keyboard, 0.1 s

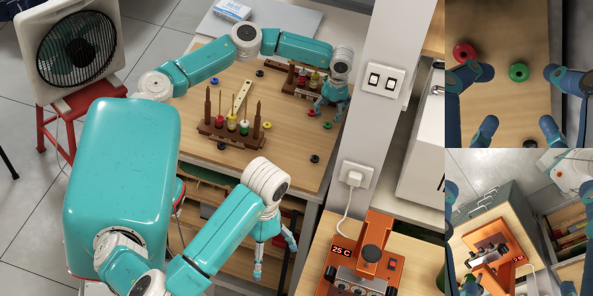R 101 1152 728, 0 100 0, 6 0 100, 126, tips 0 -73 123, 72 0 123, 0 72 123, -72 0 123. L 383 1510 1459, 0 100 0, 96 0 28, 62, tips 0 38 123, 38 0 124, 0 -37 123, -38 0 124. Base. Camera 2349, 2 76 65, 100 -3 0

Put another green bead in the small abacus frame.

L> x1 thumb 0 -2 0 index -3 0 0 middle 0 2 0 ring 3 0 0
